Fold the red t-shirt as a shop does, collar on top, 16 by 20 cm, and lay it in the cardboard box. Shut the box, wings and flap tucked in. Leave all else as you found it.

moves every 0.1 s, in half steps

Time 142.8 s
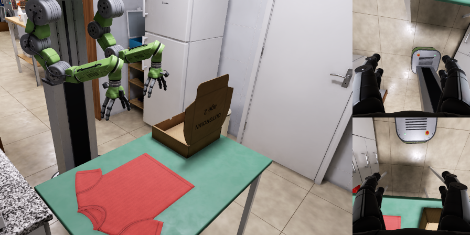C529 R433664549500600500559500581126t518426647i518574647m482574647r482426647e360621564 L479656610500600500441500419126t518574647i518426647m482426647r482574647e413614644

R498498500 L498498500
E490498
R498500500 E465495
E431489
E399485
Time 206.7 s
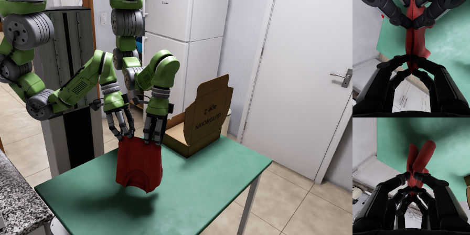C529 R466625437535587465522529593003t519492647i518512646m482508649r482494648e384618470 L491625432491596473522529593001t518507647i518491648m482494647r482511646e465601511

R496490502493480505500 L499492521495480506500
R496490502493482505500 L499490521495482506500
R497492500493482505500 L501490520493482505500
R497492500493482505500 L501490520493482505500
R499490501493482505500 L498492520493482505500
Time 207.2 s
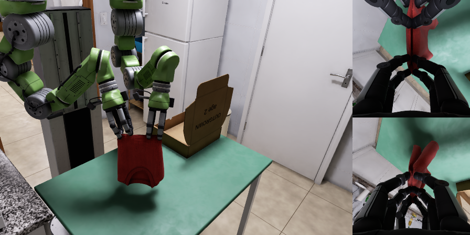C529 R465623437538586467503535594003t519492647i518512646m482506648r482496647e383617470 L491623437493593465503536593001t518507647i518491648m482494647r482510646e463603518

R497490503493480505500 L498490520494480503500
R497490503493480502500 L498490520494480503500
R499490501494482500500 L496490519494480503500
R499492501496482502500 L496492519496482502500
R499490501494480503500 L496492519496482502500
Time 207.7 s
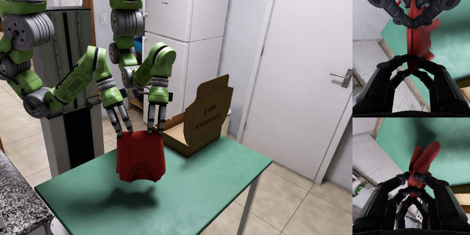C529 R465621438542586469486540591003t519492647i518512646m482506648r482496647e382616470 L491620442497591459485540590000t518507647i518491648m482494647r482510646e460604524

R500490503493480502500 L495492520496482502500
R500492503494482500500 L497492521494482500500
R500492503496482502500 L495490520494482500500
R500492503496482502500 L495490520496482502500
R500492503496482502500 L494492519496482502500
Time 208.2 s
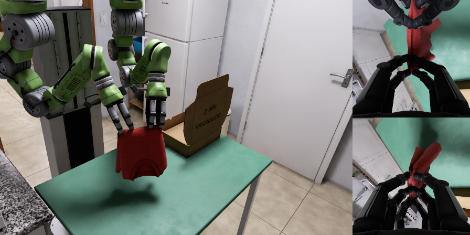C529 R466618438545585473470543585003t519492647i518512646m482506648r482496647e381615470 L490618447503589455470544585000t518507647i518491648m482494647r482510646e457606530

R502492504496484502500 L495494517496482502500
R502492504493484502500 L494494519496482502500e488510519
R502492504493484502500e497492500 L495494520496484502500e491510516
R502494504496484502500 L495494517496484502500
R503494503497484500500 L495492517496484502500
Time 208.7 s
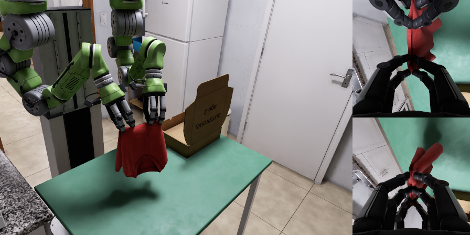C529 R467617439548585476457546577003t519492647i518512646m482506648r482496647e381614470 L489616451509587452457547577000t518507647i518491648m482494647r482510646e454608535

R503494503496484502500 L495494517496486502500
R503494503496486502500 L495494517497486500500
R502494504496486502500 L494496516497486500500
R503494503496486502500 L494496516497486500500
R503496503496486502500 L494496516496486502500
